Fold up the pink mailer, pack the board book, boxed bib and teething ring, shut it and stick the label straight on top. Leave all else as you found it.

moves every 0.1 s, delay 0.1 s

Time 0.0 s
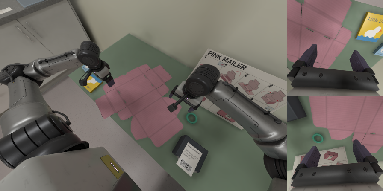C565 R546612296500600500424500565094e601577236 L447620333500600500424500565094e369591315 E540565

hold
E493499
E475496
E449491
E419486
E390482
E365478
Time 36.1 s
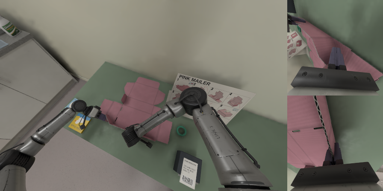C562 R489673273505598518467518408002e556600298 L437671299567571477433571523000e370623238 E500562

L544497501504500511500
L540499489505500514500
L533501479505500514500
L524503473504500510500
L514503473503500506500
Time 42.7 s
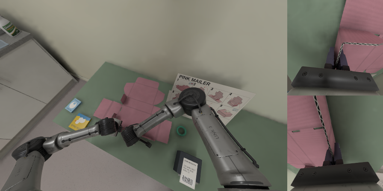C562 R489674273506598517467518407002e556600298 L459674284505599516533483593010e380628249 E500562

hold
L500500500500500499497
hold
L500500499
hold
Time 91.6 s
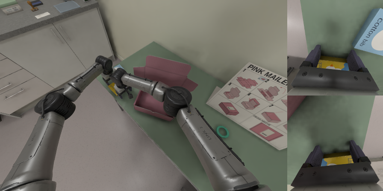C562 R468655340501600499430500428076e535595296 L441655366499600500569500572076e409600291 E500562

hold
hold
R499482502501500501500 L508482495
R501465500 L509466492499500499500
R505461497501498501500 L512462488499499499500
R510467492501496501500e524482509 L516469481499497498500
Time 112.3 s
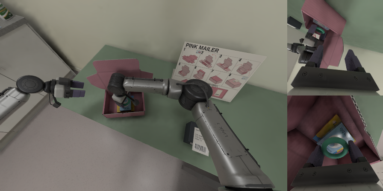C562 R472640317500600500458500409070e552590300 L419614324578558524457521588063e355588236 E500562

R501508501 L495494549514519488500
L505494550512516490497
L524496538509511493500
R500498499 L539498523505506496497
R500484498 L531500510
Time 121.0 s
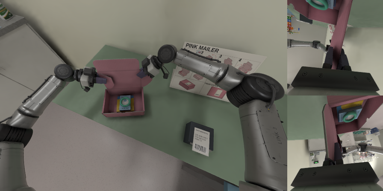C562 R495607341430571493508498400002e594575296 L450610336594534507492503600011e372604260 E500562

L500500500500500500497
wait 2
R500500500500500500540
R500500500500500500540 L500500501500498500497
R500500500500500500540
R500500499500500500540
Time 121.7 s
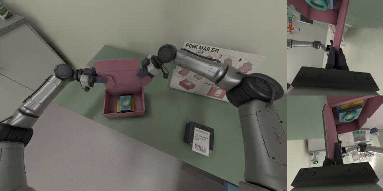C562 R495607341430571492508498400002e594575296 L450610336594534506493502600007e372604260 E500562

R500500499500500500540
R500500500500500500532
hold
hold
hold
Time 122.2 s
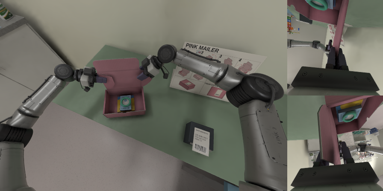C562 R495607340430571492509497400039e594575296 L450610336594534507492502600006e372604260 E500562

hold
hold
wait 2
R510490502
R525475503500500500510
R532470513500500501500
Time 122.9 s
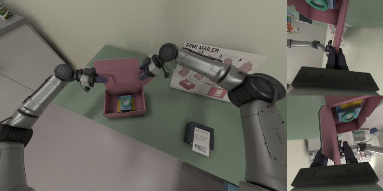C562 R498604341430571492508498400044e595575296 L450610336594534507492502600006e372604260 E500562

R527476526500500503500
R518493533499500510500
R512514532498500518500
R510532521498501524500e501548495
R509539507498501528500
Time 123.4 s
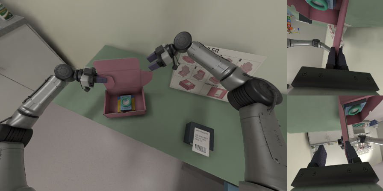C562 R509600354418556491509497400054e597579294 L450610336594534507492502600006e372604260 E500562

R506531490498501522500
R499515476499501510500
R491502469
R484500467500500500500e515501491
R476500469e506499497
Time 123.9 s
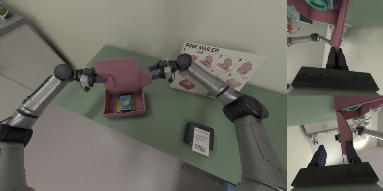C562 R509610346406534492508498400054e604598287 L450610336594534507492502600006e372604260 E500562

R469500474e497499502
R465500485e486499508 L500500500499499500500
R464500497e477498513
R472500504
hold
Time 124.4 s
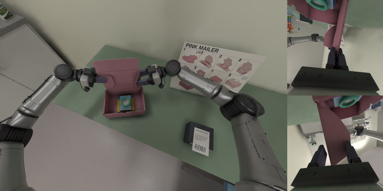C562 R493610337406534491509497400054e601597289 L450610336594534507492503600006e372604260 E500562

R498500502
L502500500
R500500500
R500500496505500501500 L501500496505500501500
R501502490511500501500 L502500490511500501500e491498489
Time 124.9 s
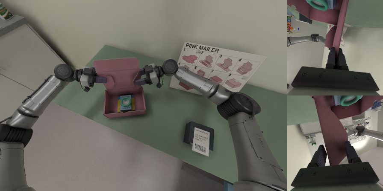C562 R491610338406534491508498400054e598597291 L450610336594534507492502600006e372604260 E500562

R501504486515500501500 L502501485515500502500
R501505485517500502500 L502503484517500502500
R501505485517500502500 L502504485517500502500
R502505486517501502500e513504491 L502504485517501502500
R502507487517501502500e512504491 L502506485517501502500
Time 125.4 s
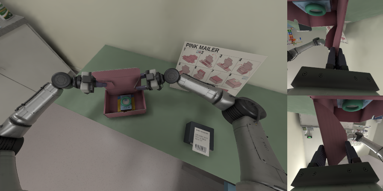C562 R492612331405532501508527404054e604600287 L451611329592534518491474596006e367604252 E500562

R502508487517500502500e510506491 L501507486517501502500
R500508487517500502500 L501508486517501502500
R500509487517500502500 L501509486517500502500
R501510488517500502500 L502510487517500502500
R501511489516500502500 L502510488517501501500
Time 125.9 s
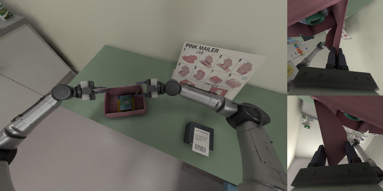C562 R493617324404527511506556418054e609604282 L452615322591530528493444583006e363606243 E500562

R511509490512500501500 L501508491512501501500
R526506491505499499492 L501504496505500500500
R534494494500500495500e527482487 L501502499501500500500
R532478498497504490500e528455497 L501501500
R523467503496508485500
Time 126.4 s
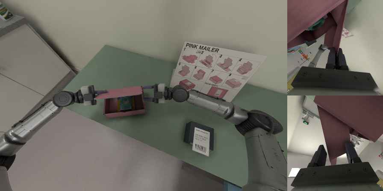C562 R503617319405528515508566426053e618606274 L452617319591527532494433574006e362608238 E500562

R511466506496510482492
R503467509496511480500
R493469506495513477492
R484472501494515474500
R472478494494516473492
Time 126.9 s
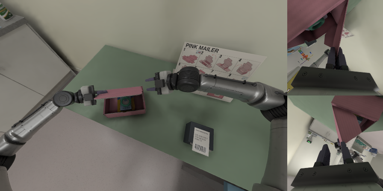C562 R506600322426561529515556419033e619576281 L452617319591527531495433574006e362608238 E500562

R464485489494516473500
R459490485495516474492e423451529
R457492482495516474500e415451521
R457492482494515474493
R459493482494514475500
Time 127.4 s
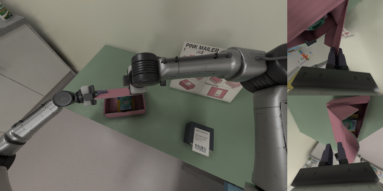C562 R486593315474590536513540409013e584550297 L452617319591527531495433574006e362608238 E500562

R474502479497509484496
R491513477499504494500
R503520479500501499497
R504521481
R502524484 L501501499501500500500
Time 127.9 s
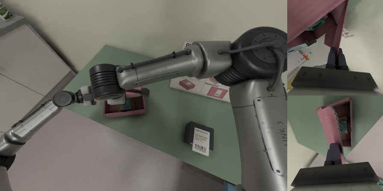C562 R477597304496594535509535407000e559543298 L452617319591527532495432573006e362608238 E500562

R501529487499499500500 L500501499
R501533492 L500501499501499499500
R500534498e496517504 L500501498503499499500
R499532503 L500502497504500500500
R499529506 L500503497505500500500e499500496
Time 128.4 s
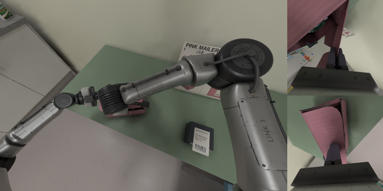C562 R478612300496594534510535407000e558550300 L452618318591526533496428569006e362609237 E500562

R499527507 L501505495507500500500
R499527507 L501507494509500500500
R500526504 L501509492512500500500
R500524501 L501510492513500500500
R501521497 L502512492514501501500
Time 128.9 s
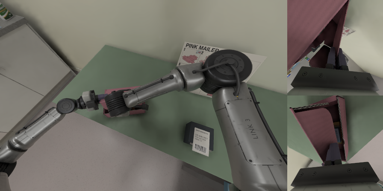C562 R477625303496594534510534407000e556558301 L453623315590521538497416553006e362612233 E500562

R501519494 L502512492515501501500
R501514493 L502512493514501501500
R501507492499500500500 L501511494512501500500
R501490490494500500500 L501508496507502500500e506512492
R501474488488500499500 L502504497503502500500e502504498
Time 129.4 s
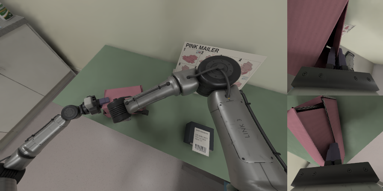C562 R478631298496595532510532406000e555563302 L453628312589513543499405531006e365621225 E500562

R501469493481500498500
R500473501477500497500 L500501500
R499482519482500498500
R496493534490500500500
R497508530496500500500e497509501
